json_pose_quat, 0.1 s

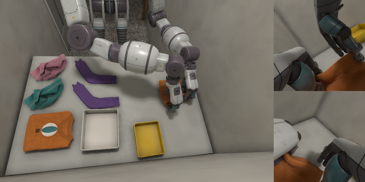R 672 285 62, -14 -3 -99, 98 16 -14, 62, tips 22 17 153, 30 99 155, 6 99 154. L 652 403 43, 38 2 -93, -93 -5 -38, 3, tips 21 -40 154, 31 -64 155, 5 -62 155. Base. Camera 933 -42 822, -40 18 -90, 14 98 13
{"right": {"position": [0.672, 0.285, 0.062], "rotation": [0.041, -0.645, -0.761, 0.057], "gripper": 0.062, "thumb": [0.022, 0.017, 0.153], "index": [0.030, 0.099, 0.155], "middle": [0.006, 0.099, 0.154]}, "left": {"position": [0.652, 0.403, 0.043], "rotation": [0.140, -0.712, 0.675, -0.131], "gripper": 0.003, "thumb": [0.021, -0.040, 0.154], "index": [0.031, -0.064, 0.155], "middle": [0.005, -0.062, 0.155]}, "base": [0.000, 0.000, 0.000]}

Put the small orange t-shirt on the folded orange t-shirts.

{"right": {"position": [0.673, 0.286, 0.050], "rotation": [0.042, -0.649, -0.757, 0.057], "thumb": [0.022, 0.016, 0.153], "index": [0.030, 0.100, 0.155], "middle": [0.006, 0.098, 0.154]}, "left": {"position": [0.652, 0.403, 0.042], "gripper": 0.000, "thumb": [0.024, -0.071, 0.142], "index": [0.029, -0.045, 0.146], "middle": [0.006, -0.052, 0.150]}}
